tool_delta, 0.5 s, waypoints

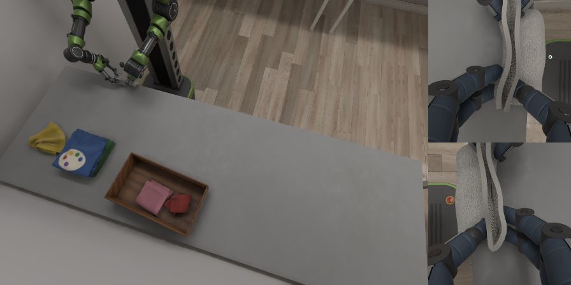R -588 1009 770, 46 83 -31, -27 -20 -94, 3, tips 0 -13 148, 12 7 148, -12 7 148. L -498 1008 742, -56 83 -2, 28 21 94, 2, tips 0 13 147, 12 -5 147, -12 -8 148. Base. Camera 1835, 1 94 34, 100 -1 0

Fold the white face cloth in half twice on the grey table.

R494543510500500500497t500512495i500491496m500492497 L494457510500500500498t500490496i500506498m500507497 B500500500
